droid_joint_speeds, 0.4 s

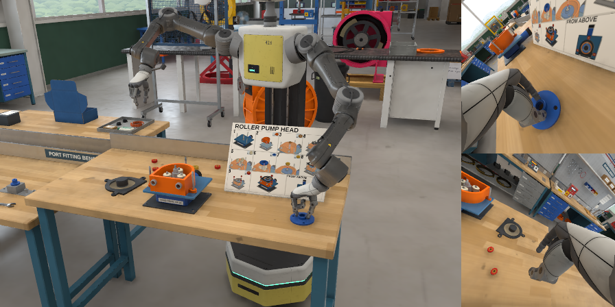R joints 62 109 -83 115 -101 30 -149, 486 -474 1159, 0 0 -100, 100 1 0, 23, tips 14 23 134, 17 79 135, 7 46 80, -11 44 71. L joints 39 52 -47 51 111 -70 -96, 601 465 874, -1 0 -100, -13 99 0, 12, tips 15 -31 134, 16 -72 135, 7 -48 68, -11 -45 61. Torso joints 918. Base. Camera 1857 1050 1638, -76 -55 -35, -58 82 -2

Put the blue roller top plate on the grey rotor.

[0.00, 0.00, 0.00, 0.00, 0.00, 0.00, 0.00, 0.78, 0.000, 0.000, 0.000, 0.000, 0.000, 0.000, 0.000, 0.000, 0.000, 0.000, 0.000, 0.000, -0.04, 0.27, -0.03, 0.68, -0.02, 0.22, 0.59, 1.00, 0.000, 0.000, 0.000, 0.000, 0.000, 0.000, 0.000, 0.000, 0.000, 0.000, -0.003, -0.002, 0.000, 0.000, 0.000, 0.000]
